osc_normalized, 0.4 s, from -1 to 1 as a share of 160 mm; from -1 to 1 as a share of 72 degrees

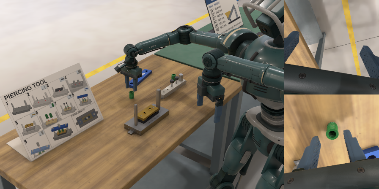R 460 -537 68, 0 0 -100, 49 -87 0, 43. L 400 116 299, 0 0 -100, 0 100 0, 110. Base. Camera 1055 1103 1052, -32 -80 -51, -93 37 0

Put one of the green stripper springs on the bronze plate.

[-0.008, -0.008, -0.178, 0.000, 0.000, 0.000, 0.22, 0.000, 0.000, 0.000, 0.000, 0.000, 0.000, -1.00, 0.000, 0.000, 0.000]
